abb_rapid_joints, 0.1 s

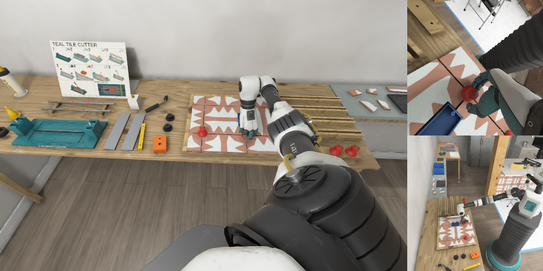R joints 32 50 37 -143 103 -10, 363 -581 52, 25 -14 -96, -85 45 -28, 40, tips 14 19 124, 24 74 126, 6 74 125, -10 40 66, -21 39 59. Torso joints 440. Base. Head -40 50. Camera 51 -56 706, 49 -41 -77, -64 -77 0
MoveAbsJ [32.2,49.7,36.8,-143.5,103.3,-10.0], vmax, fine, tool0;
g_MoveTo 39.7;
Set_thumb [14.4,19.1,124.3];
Set_index [23.7,73.6,125.5];
Set_middle [5.8,73.9,125.3];
Set_ring [-9.9,40.2,66.1];
Set_little [-21.1,39.3,59.4];
Set_torso [439.9];
Set_base [0.0,0.0,0.0];
Set_head [-40.0,49.9];

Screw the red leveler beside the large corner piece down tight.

MoveAbsJ [26.0,50.3,48.1,-148.8,103.4,-35.4], vmax, fine, tool0;
g_MoveTo 39.2;
Set_thumb [14.5,19.2,124.3];
Set_index [23.7,73.8,125.6];
Set_middle [5.8,74.0,125.2];
Set_ring [-10.0,40.2,66.2];
Set_little [-21.6,39.4,58.6];
